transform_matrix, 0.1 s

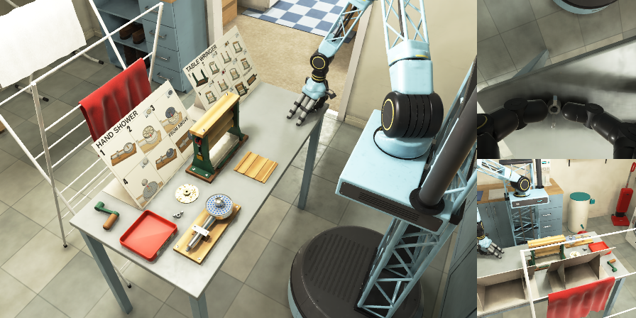R 460 -378 5, 1 2 -100, 39 92 2, 16, tips 0 -22 157, 30 115 165, 0 17 158, -30 115 165. Camera 64 1009 1160, 34 -60 -73, -87 -49 0
matrix: -0.921 0.389 0.009 0.460 0.389 0.921 0.019 -0.378 -0.001 0.022 -1.000 0.005; gripper: 0.016; thumb: 0.000 -0.022 0.157; index: 0.030 0.115 0.165; middle: 0.000 0.017 0.158; ring: -0.030 0.115 0.165

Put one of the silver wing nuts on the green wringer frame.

matrix: -0.921 0.389 0.003 0.460 0.389 0.921 0.005 -0.379 -0.001 0.006 -1.000 0.003; gripper: 0.012; thumb: 0.000 -0.020 0.157; index: 0.030 0.107 0.170; middle: 0.000 0.016 0.158; ring: -0.030 0.111 0.168
